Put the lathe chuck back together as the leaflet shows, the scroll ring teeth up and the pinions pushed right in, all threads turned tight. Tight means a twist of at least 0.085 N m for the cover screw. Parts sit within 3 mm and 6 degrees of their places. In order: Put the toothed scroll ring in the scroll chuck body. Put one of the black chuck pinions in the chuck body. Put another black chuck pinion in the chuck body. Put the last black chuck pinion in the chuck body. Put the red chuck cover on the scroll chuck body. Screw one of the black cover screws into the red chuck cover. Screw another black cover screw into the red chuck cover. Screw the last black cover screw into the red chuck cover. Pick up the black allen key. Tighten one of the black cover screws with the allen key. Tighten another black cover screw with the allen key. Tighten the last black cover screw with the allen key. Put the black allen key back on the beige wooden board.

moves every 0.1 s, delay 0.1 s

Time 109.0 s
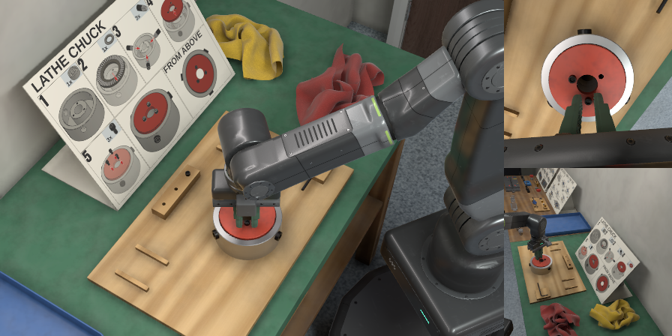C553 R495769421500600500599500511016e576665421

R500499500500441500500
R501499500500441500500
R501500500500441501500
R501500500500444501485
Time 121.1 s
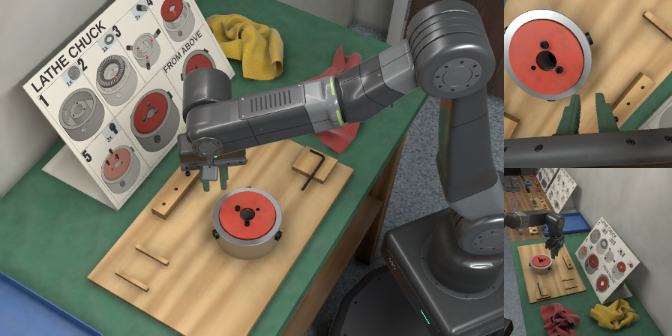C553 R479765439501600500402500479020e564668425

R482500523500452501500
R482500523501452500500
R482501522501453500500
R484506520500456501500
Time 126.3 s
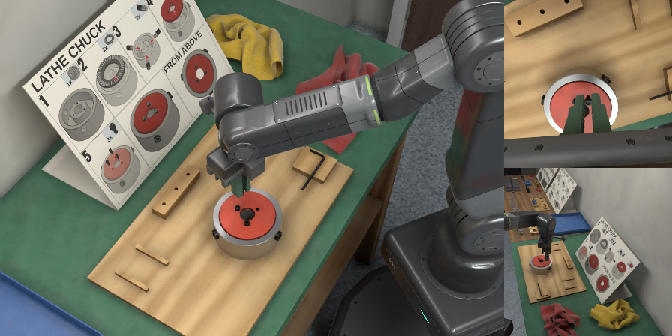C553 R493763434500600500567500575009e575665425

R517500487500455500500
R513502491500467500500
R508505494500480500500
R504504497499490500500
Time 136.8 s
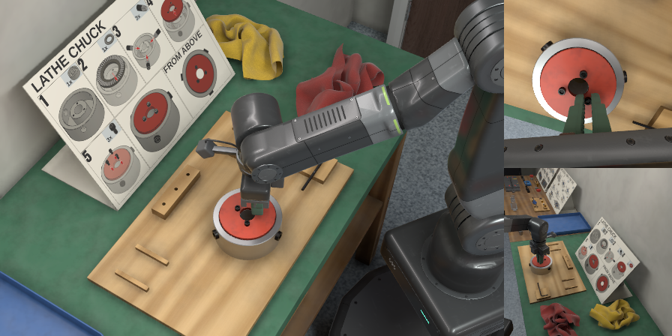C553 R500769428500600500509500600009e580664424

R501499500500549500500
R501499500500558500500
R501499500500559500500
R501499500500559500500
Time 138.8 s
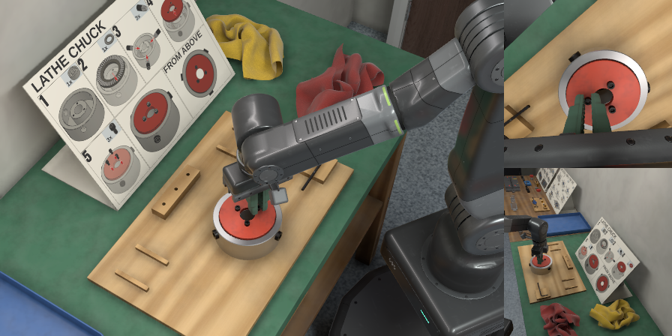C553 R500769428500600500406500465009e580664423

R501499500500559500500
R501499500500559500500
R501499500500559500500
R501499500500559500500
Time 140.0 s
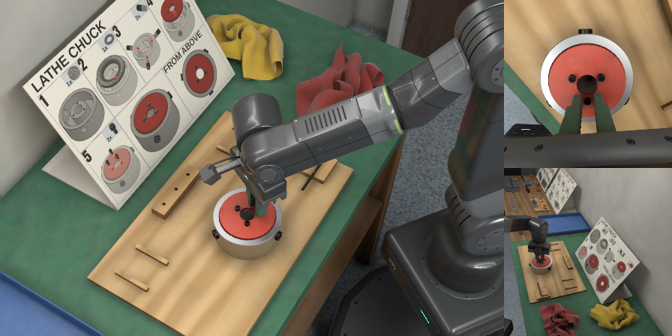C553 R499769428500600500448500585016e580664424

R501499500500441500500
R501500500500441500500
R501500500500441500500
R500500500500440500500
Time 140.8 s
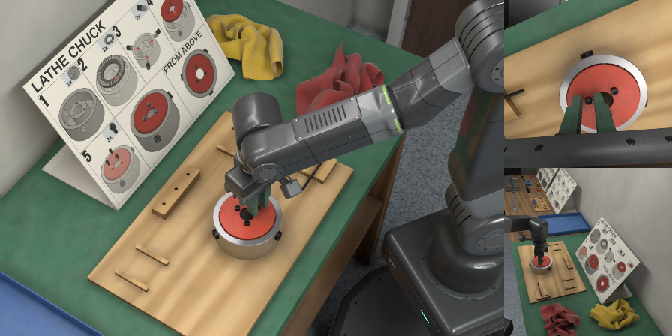C553 R500769429500600500434500425016e580664424

R500500499500441500500
R500499499500441500500
R501499500500441500500
R501500500500441501500
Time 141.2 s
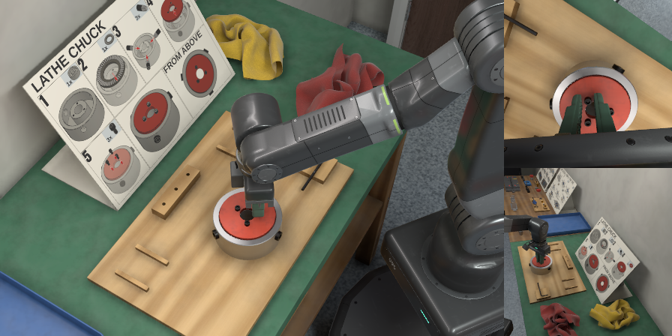C553 R499769428500600500517499402016e579664424

R501500500500440501500
R501499500501440500500
R500499500501441500500
R500500500500441500500
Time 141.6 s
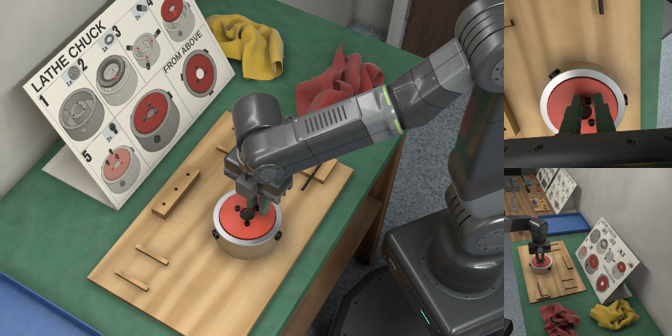C553 R500769428500600500588500452016e580664424

R501500500500441500500
R501500500500441500500
R501499500500441500500
R500499500500441500500
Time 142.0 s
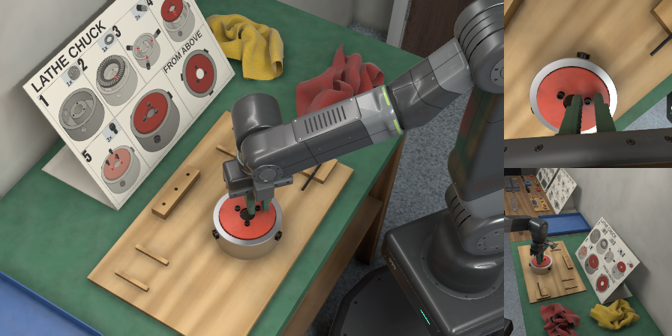C553 R500769428500600500596500527016e579664423

R501500500500441501500
R501500500500441501500
R501499500500445500484
R500499499500465500500
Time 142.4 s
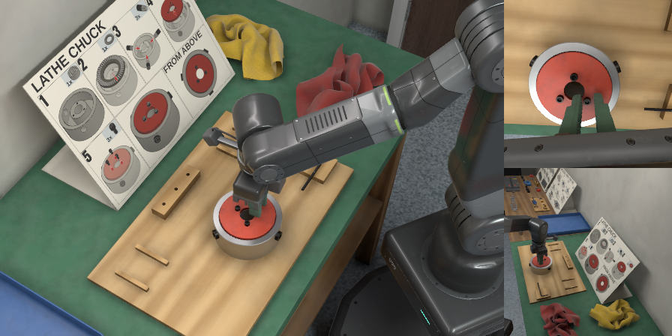C553 R500769429500600500530500596016e580664424

hold
R501500500500498500500
hold
hold
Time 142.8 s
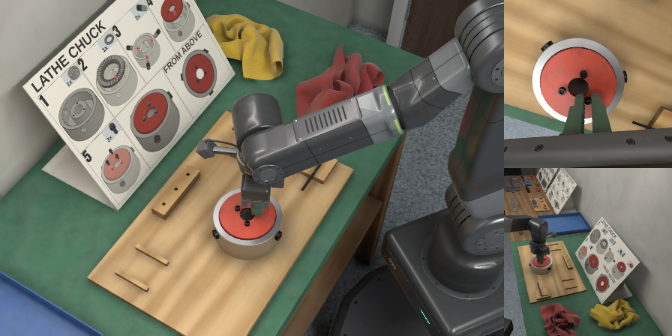C553 R500769428500600500509500600009e580664424

R501500500500525500500
R501500500500550500500
R501500500500559500500
R501500500500559500500
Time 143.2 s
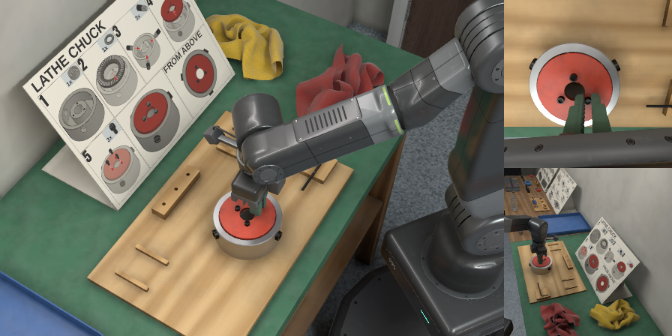C553 R500769428500600500554500584009e580664424

R501500500500559500500
R501500500500559500500
R501500500500559500500
R501500500499559500500
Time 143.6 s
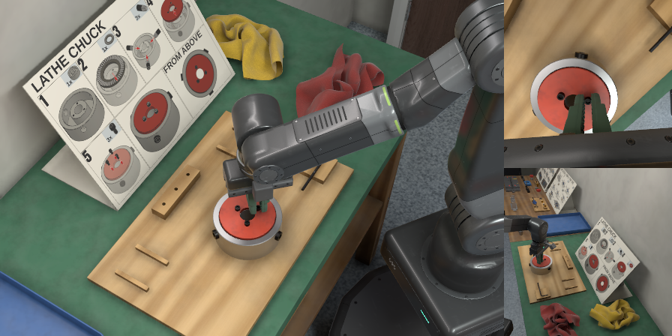C553 R500769428500600500599500511009e580664423

R501500500499559500500
R501500500500559500500
R501500500500559499500
R501500500500559499500
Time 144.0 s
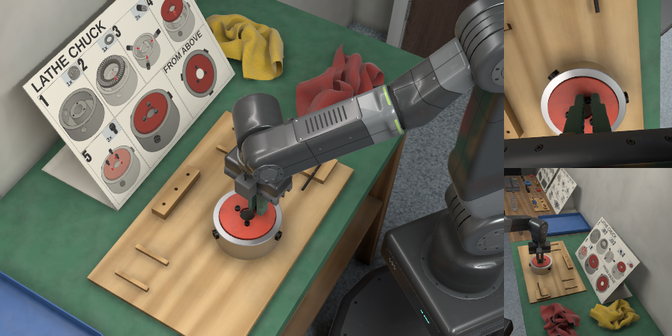C553 R499769428500600500579500438009e580664424

R501500500500560500500
R501500500500560500500
R501500500500559500500
R501500500500559500500
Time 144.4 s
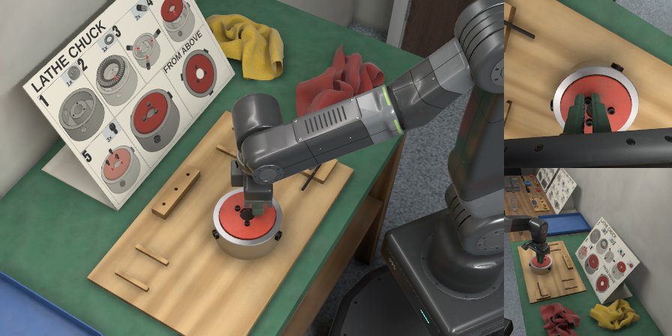C553 R499769428500600500490500401009e580664423

R501500500500559500500
R501500500500559500500
R501500500499559500500
R501500500500559500500
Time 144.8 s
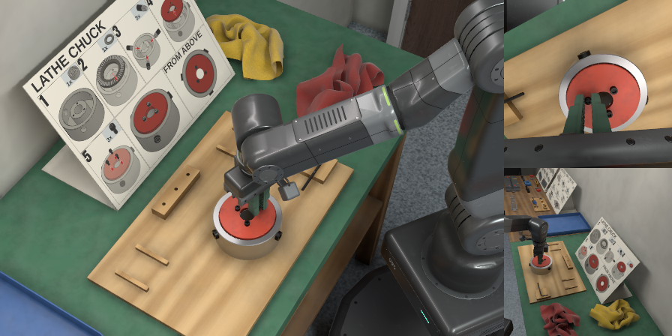C553 R499769428500600500423500436009e580664423

R501500500500559500500
R501500500500560500500
R501500500500560500500
R501500500500559500500
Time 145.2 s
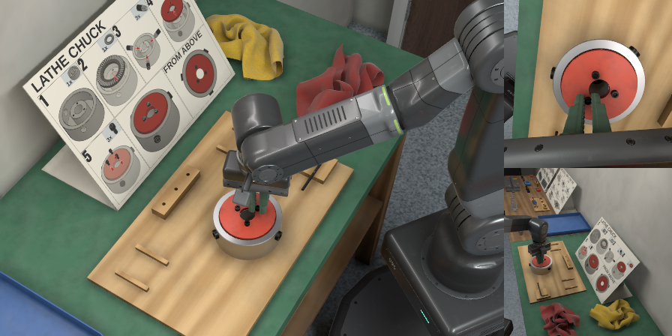C553 R500769428500600500405500531009e580664423

R501500500500559500500
R501500500500555500510
R501500500500534500507
R501500500500512500500
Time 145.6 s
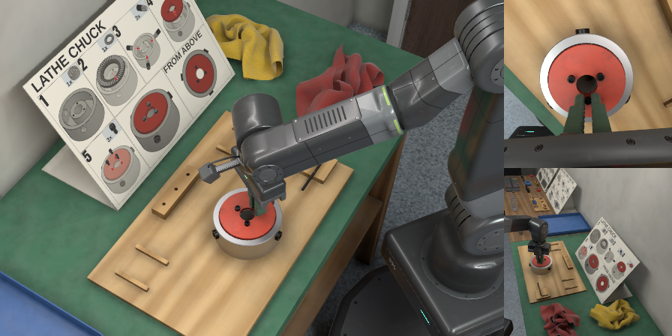C553 R500769428500600500452500588009e580664423

R501500500500502500500
R500500500500496500500
R500499500500475500500
R500499500500453500500
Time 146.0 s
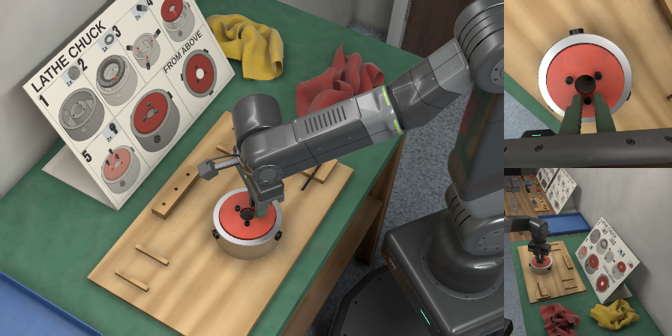C553 R500769428500600500455500590016e579664423

R501499500500443500500
R501500500500441500500
R501500500500441500500
R500500500500441500500
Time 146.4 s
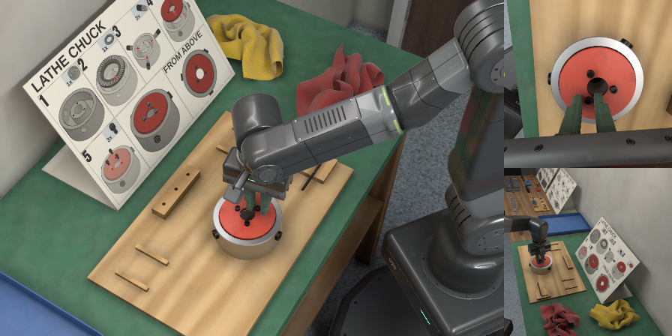C553 R500769428500600500407500537016e579664423

R500499499500440500500
R501499499500440500500
R501500500500441500500
R501500500500441500500
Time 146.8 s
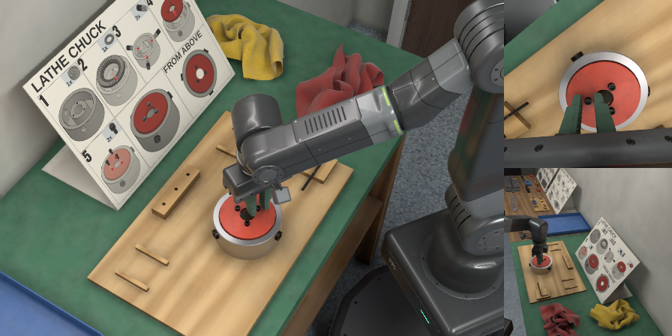C553 R500769428500600500419500441016e579664423

R500500500500441500500
R500499500500441500500
R501499500500441500500
R501500500500441500500
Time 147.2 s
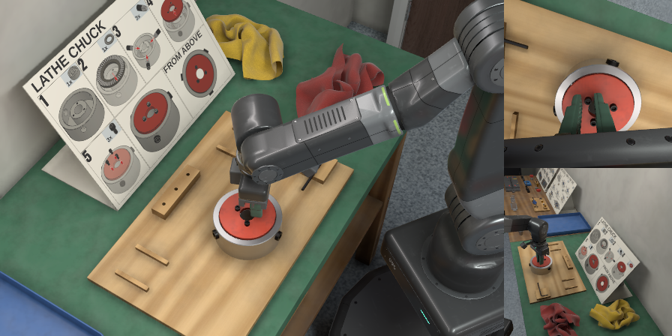C553 R499769428500600500495500400016e579664423

R501500500500441500500
R500500500500441500500
R501499500500440500500
R501499500500440500500
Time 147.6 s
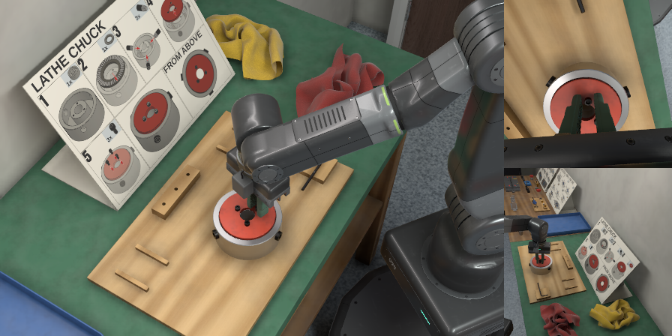C553 R500769428500600500567500425016e579664424

R501499500500441500500
R500500500500441501500
R500500500500441501500
R501500500500441500500
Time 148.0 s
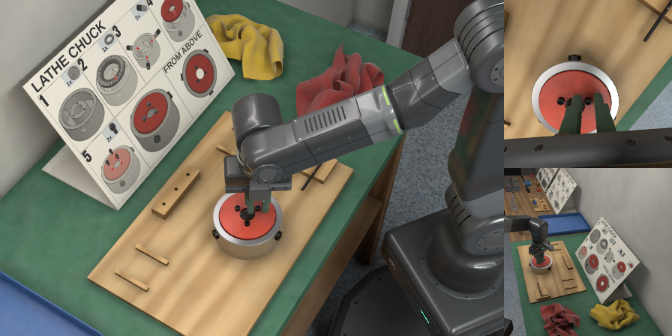C553 R499769428500600500599500517016e579664424

R501499500500441500500
R501499500500441500500
R501500500500441501500
R500500499500445501484
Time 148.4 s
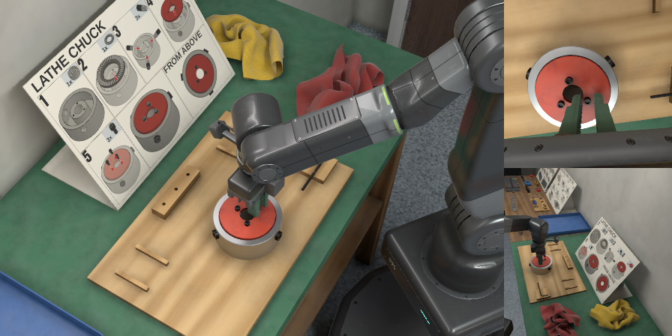C553 R500769428500600500549500587016e579664424

R500499500500465500500
hold
R501500500500498500500
hold
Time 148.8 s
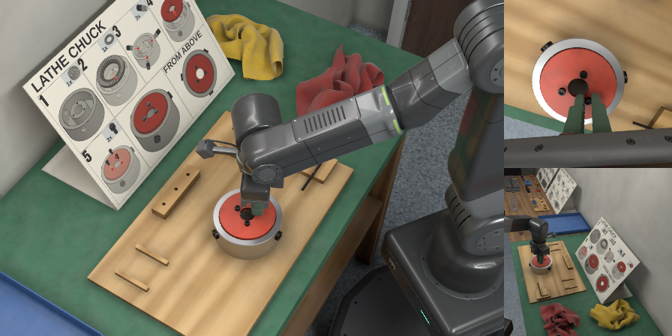C553 R499769428500600500509500600009e579664424

hold
R501500500500525500500
R501500500500550500500
R501499500500559500500
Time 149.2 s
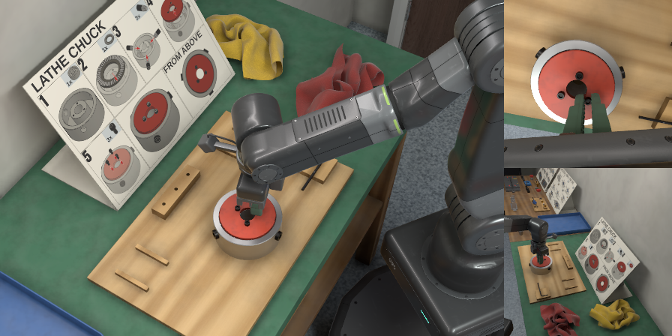C553 R499769428500600500534500594009e579664424

R501499500500559500500
R501499500500559500500
R501499500500559500500
R501499500500559500500
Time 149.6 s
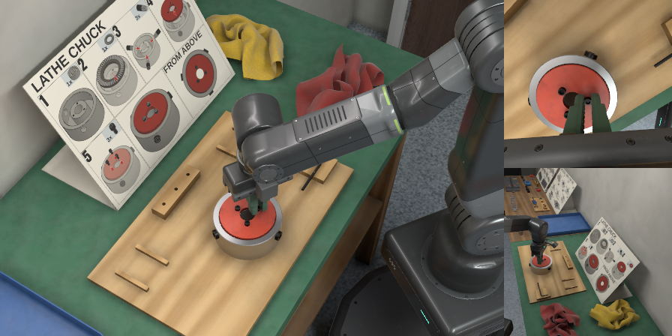C553 R500769428500600500590500543009e580664424

R501499500500559500500
R501499500500559500500
R501499500500559500500
R501499500499560500500
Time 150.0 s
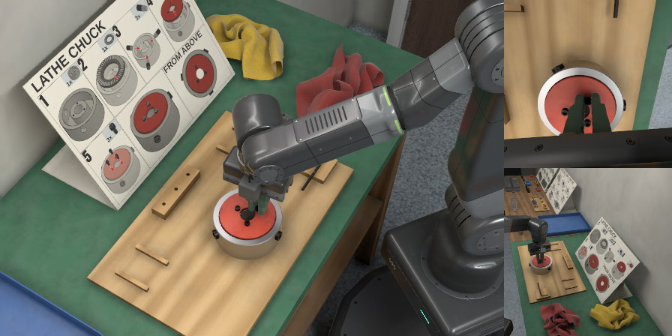C553 R500769428500600500585500448009e580664423

R501499500499560500500
R501499500500559500500
R501499500500559499500
R501499500500559499500
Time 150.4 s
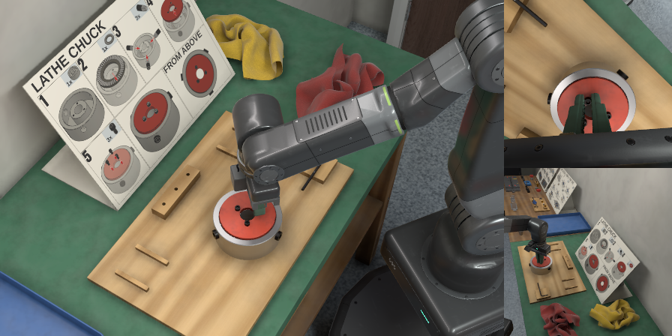C553 R500769428500600500512500401009e580664424

R501499500500559500500
R501499500500559500500
R501499500500559500500
R501499500500559500500
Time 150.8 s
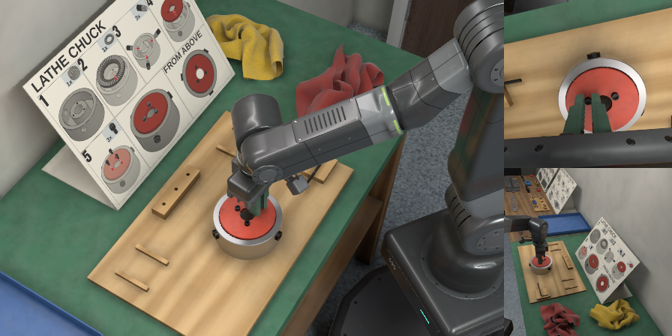C553 R500769428500600500431500428009e579664423

R501499500500560500500
R501499500500560500500
R501499500500559500500
R501499500500559500500
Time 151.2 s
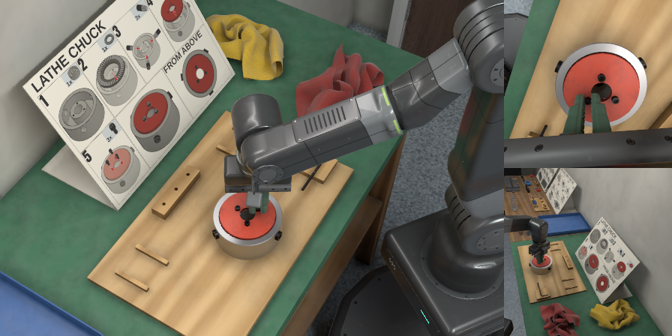C553 R500769428500600500400500509009e579664423

R501499500500559500500
R501499500500559500500
R501499500500555500511
R501499500500535500500
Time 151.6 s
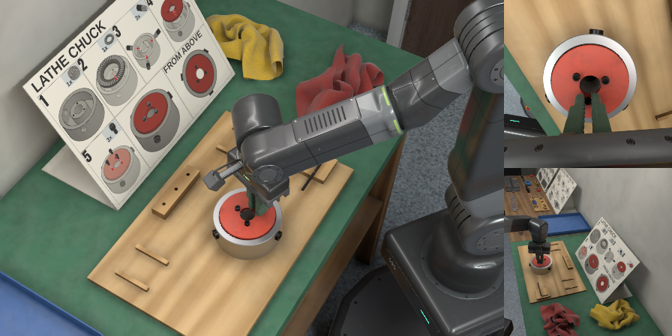C553 R499769428500600500444500583009e579664423

hold
hold
R501499500500500500500
hold
hold
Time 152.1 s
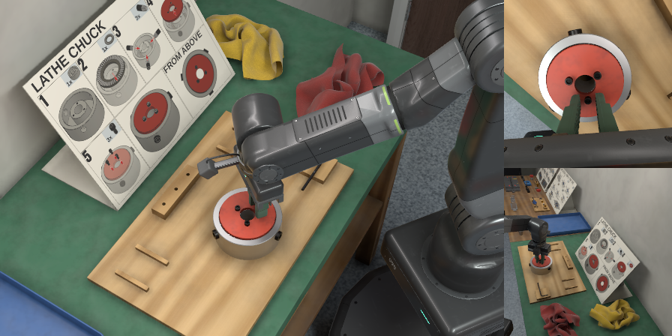C553 R500769428500600500462500593020e580664424

R502494501501492501500
R505490503502483502500
R510493506503469503500
R513499509505456504500
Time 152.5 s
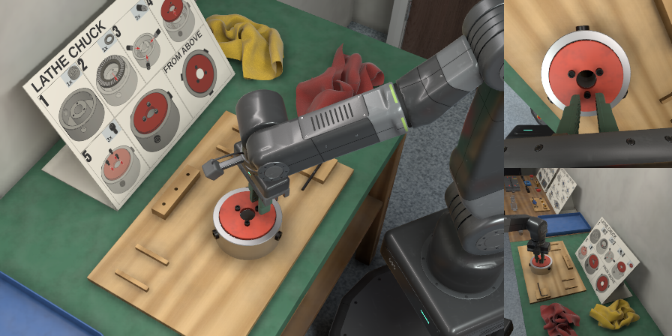C553 R500767429499600501451498587020e582663424

R514501510506449504500
R514502510508448504500
R514502510509448503500
R515502510510449502500
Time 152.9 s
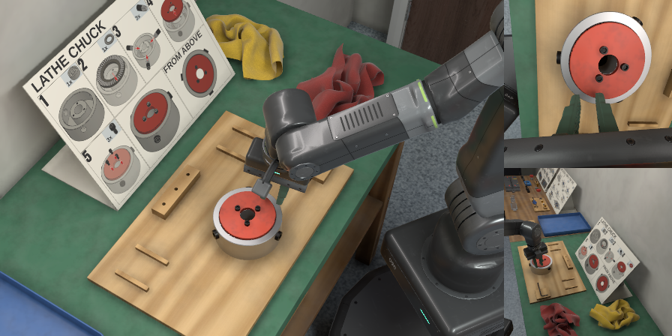C553 R507767434489599507404487524020e591662425

R515502510512449501500
R514502510513449501500
R514501509514449500500
R514501510515450499500
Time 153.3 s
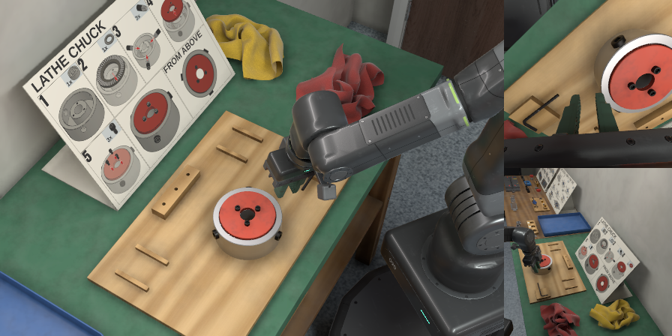C553 R512768437481597511411487456020e601661427

R514502510516450498500
R514502510518451498500
R515501510519451497500
R515502509520451496500
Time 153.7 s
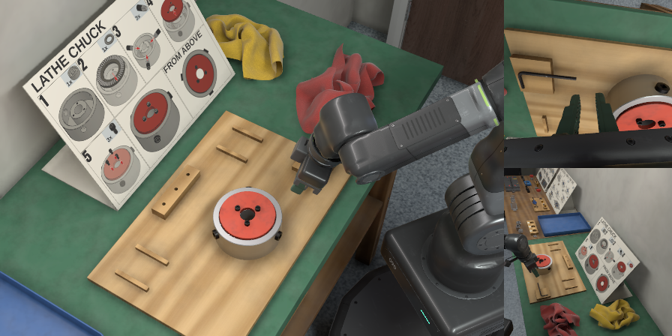C553 R519769442471594518475510404020e611662428

R514502510521452496500
R514502510522453495500
R513501510523454494500
R512502509522458494500
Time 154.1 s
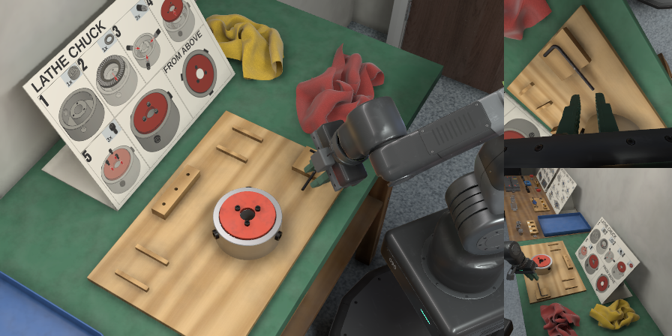C553 R525770446463590522537536414020e620663429

R508504507517469496500
R503506505511481497500
R500505503505491498500
R500502501502497500500
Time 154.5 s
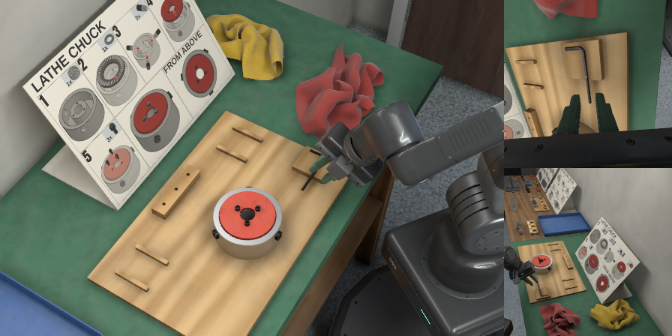C553 R528772450458587526574550454020e625664430

hold
R500500500500500500500
R499500500
hold
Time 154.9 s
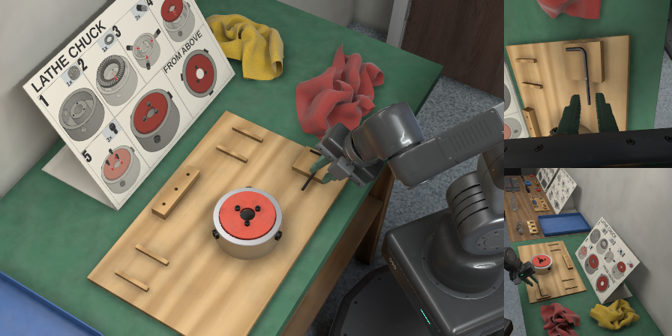C553 R528772450457586526574550455020e624664429

hold
hold
R499500499
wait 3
R495510502
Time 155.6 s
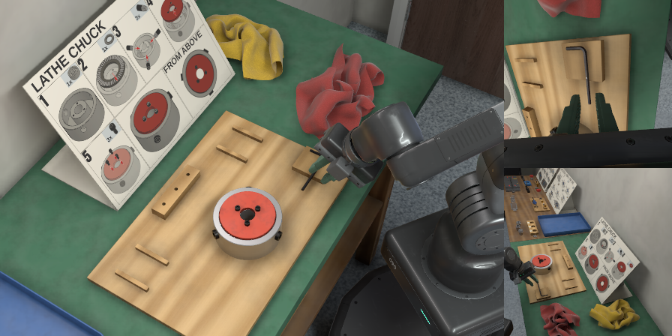C553 R528772450457587526574550455020e624664429

R491519504
R490520505
R492516504
R495509502
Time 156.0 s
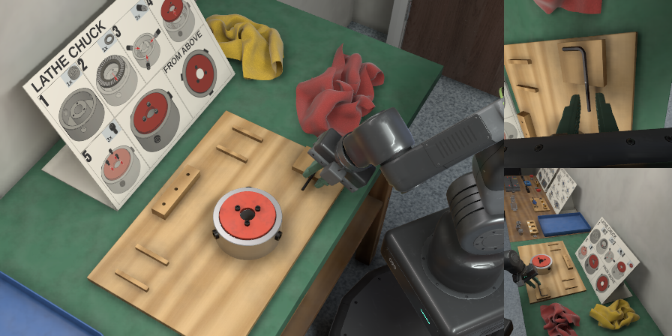C553 R526777451457587526574550455020e613662427

R498504501
hold
hold
hold
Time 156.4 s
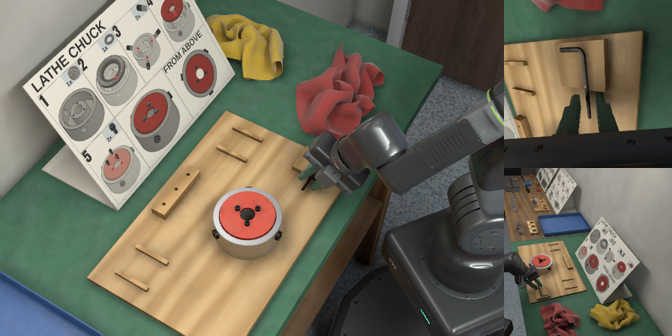C553 R524781452457587526574550455020e608662427

R500500500500499500480
hold
R500500500500500500500
hold
hold
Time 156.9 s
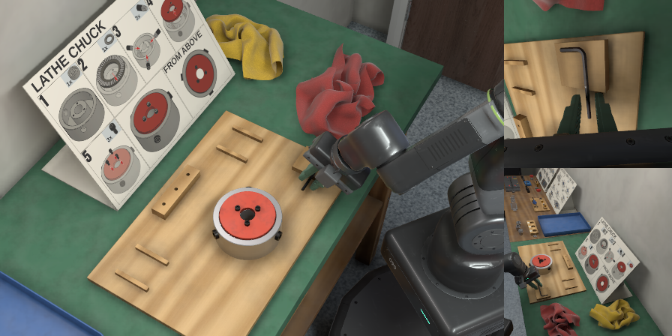C553 R524781452457587525574550456008e608662427

hold
hold
hold
R500489500
R498478499499502500500
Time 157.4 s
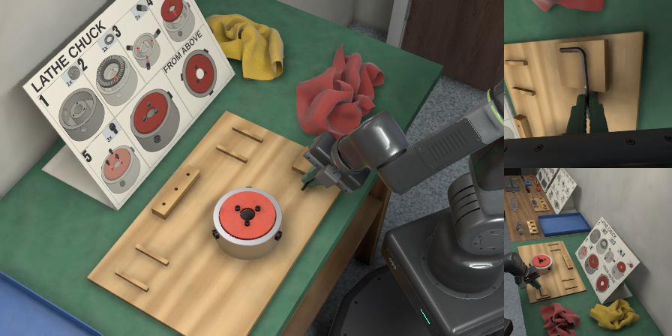C553 R524780452457587526574550456004e608662427

R489475493492511498500
R477479486485522495500
R465485479480532492500
R459491475478538489500
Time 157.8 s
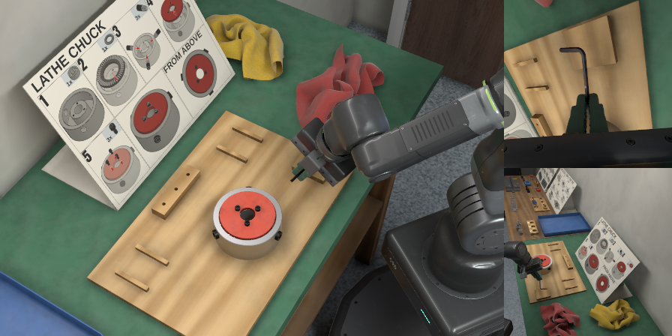C553 R519771449463590522567542438004e612662428

R458494475479540488500
R461494476482540487500
R468495480487534488500
R475497485492525491500
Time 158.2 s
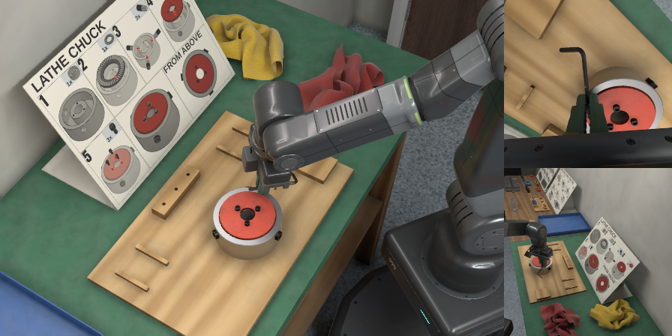C553 R502768439489599507522509403004e587662425

R486502492495515495500
R495506497498507498500
R499505499
R501503499500500500510
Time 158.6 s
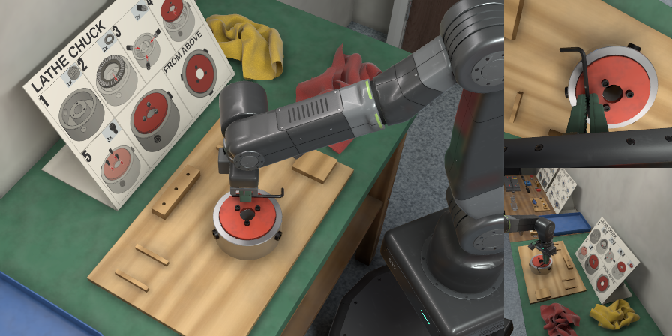C553 R494768435500600500497500400004e575665425

hold
R501500500
hold
hold
